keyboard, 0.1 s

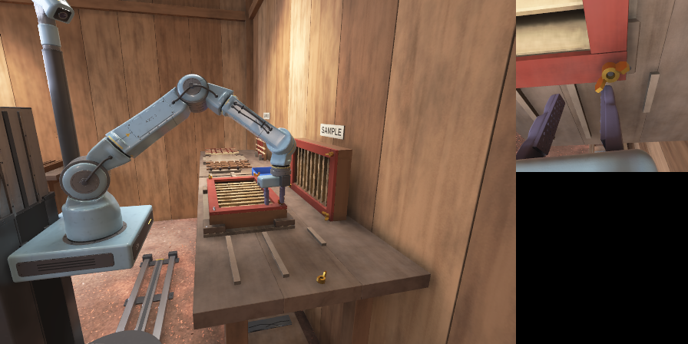R 76 287 798, 0 100 0, 94 0 34, 44. Base. Camera 391, 0 23 97, 100 0 0

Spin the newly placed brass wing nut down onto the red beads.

> a6 w5 q1
